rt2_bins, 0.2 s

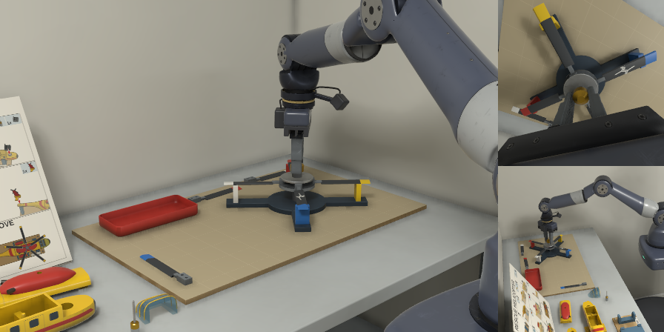R 697 -120 93, 0 1 -100, -75 66 0, 27. Base. Camera -384 719 533, 79 -53 -31, -56 -83 -1

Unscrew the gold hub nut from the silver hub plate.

0 128 129 128 126 129 220 255 128 128 128
